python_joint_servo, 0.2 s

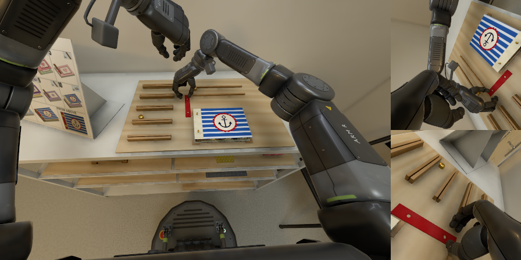R joints 94 13 -79 55 109 -71 -51, 601 14 884, 0 0 -100, 1 100 0, 22, tips 15 29 124, 24 66 125, 7 65 125, -10 41 65, -22 40 59. L joints 105 27 -59 100 83 -86 -29, 519 41 1093, 55 15 -82, -3 99 16, 10, tips 15 -35 124, 21 -59 126, 4 -59 125, -12 -60 122, -28 -62 109. Torso joints 197. Base. Head -3 47. Camera 143 -4 1270, 57 -4 -82, -5 -100 1
right.servo_j([1.643, 0.222, -1.377, 0.965, 1.899, -1.246, -0.892])
right.gripper.move(0.022)
right.move_thumb(0.015, 0.029, 0.124)
right.move_index(0.024, 0.066, 0.125)
right.move_middle(0.007, 0.065, 0.125)
right.move_ring(-0.010, 0.041, 0.065)
right.move_little(-0.022, 0.040, 0.059)
left.servo_j([1.832, 0.475, -1.033, 1.742, 1.442, -1.498, -0.509])
left.gripper.move(0.010)
left.move_thumb(0.015, -0.035, 0.124)
left.move_index(0.021, -0.059, 0.126)
left.move_middle(0.004, -0.059, 0.125)
left.move_ring(-0.012, -0.060, 0.122)
left.move_little(-0.028, -0.062, 0.109)
torso.move(0.197)
base.move(0.000, 0.000, 0.000)
head.move(-0.054, 0.821)

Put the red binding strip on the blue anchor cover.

right.servo_j([1.650, 0.224, -1.373, 0.969, 1.899, -1.253, -0.886])
right.gripper.move(0.026)
right.move_thumb(0.015, 0.026, 0.124)
right.move_index(0.024, 0.067, 0.125)
right.move_ring(-0.010, 0.040, 0.066)
right.move_little(-0.022, 0.039, 0.059)
left.move_index(0.021, -0.059, 0.125)
